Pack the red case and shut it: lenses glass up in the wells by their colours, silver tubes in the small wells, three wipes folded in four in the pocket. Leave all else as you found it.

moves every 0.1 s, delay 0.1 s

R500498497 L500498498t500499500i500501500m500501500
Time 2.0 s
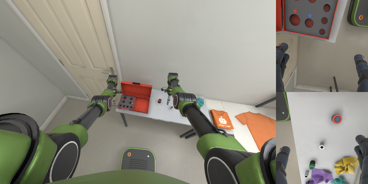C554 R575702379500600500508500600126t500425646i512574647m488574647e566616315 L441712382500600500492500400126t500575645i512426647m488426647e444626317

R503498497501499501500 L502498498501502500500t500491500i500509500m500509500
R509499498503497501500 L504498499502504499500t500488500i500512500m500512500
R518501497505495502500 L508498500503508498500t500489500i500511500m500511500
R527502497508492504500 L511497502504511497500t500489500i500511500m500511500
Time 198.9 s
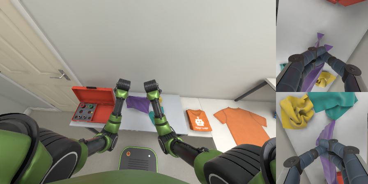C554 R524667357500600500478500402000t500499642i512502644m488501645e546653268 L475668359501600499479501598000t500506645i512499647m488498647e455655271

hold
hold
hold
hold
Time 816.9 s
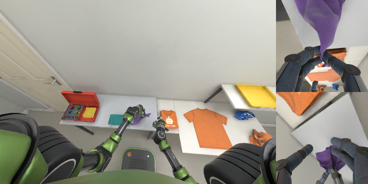C553 R544715329494586550447540425035t500473646i512526647m488526646e568648210 L516717344541591497525492597000t500507647i512493648m488496648e446655255

R496490512488490497500 L499500499500501500500
R496491512487490497500 L500499499501501500500
R497492513487490497500 L500499499501502500500
R497493512487489496500
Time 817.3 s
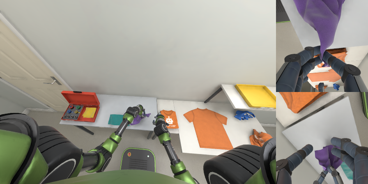C553 R543712333492593535458529414035t500473646i512526647m488526646e563651216 L516717344541591497526491596000t500507647i512493648m488496648e446655255

R496494512488489497500
R495495512488489498500 L500499499500501500500
R494497514488490501500 L500499499501501500500
R493498515488491504500
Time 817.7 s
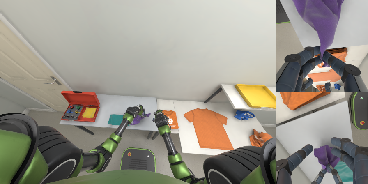C553 R542710337491598519471516406035t500473646i512526647m488526646e559653226 L516717344541591497528491596000t500507647i512493648m488496648e446655255

R492500516488491507500 L500500499501501500500
R491502516489491508500
R491503515490492507500 L500500499500501500500
R492503512491493506500 L499499499500501500500
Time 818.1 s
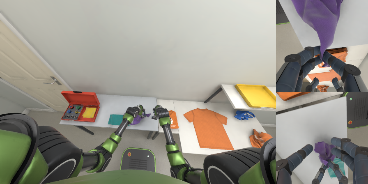C553 R538711343481598504481500402035t500473646i512526647m488526646e556655238 L516717344541591497529490595000t500507647i512493648m488496648e446655255

R494502509493495505500
R496501506495497504500
hold
hold
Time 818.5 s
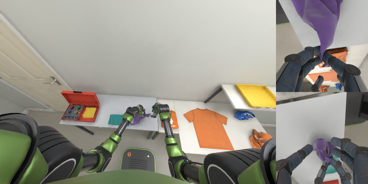C553 R537712346476597496486492401035t500473646i512526647m488526646e555655244 L516717344541591497529491595000t500507647i512493648m488496648e446655254

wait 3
R500500499
hold
R500500499
R500500499
hold
hold
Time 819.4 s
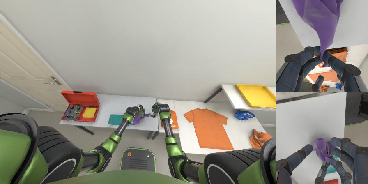C553 R537712346476597496486492401035t500473646i512526647m488526646e555655244 L516717344541591497529490595000t500507647i512493648m488496648e446655254

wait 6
R500500499500500501500t500503500i500497500m500497500
R499501500500500502500t500506498i500495499m500496499
R498502501500501503500t500503500i500497500m500497500
R497503502499502505500t500507498i500495499m500496499
R497504502499503506500t500499500i500500501m500501500
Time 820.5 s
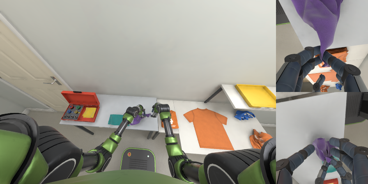C553 R536713346474596496486492401028t500477645i512522646m488523646e555655245 L516717344541591497529490595000t500507647i512493648m488496648e446655255

R497505502499503506500i500501500m500500501
R497506501499503507500t500497501m500501501
R496505501499503507500
R496506501499503506500
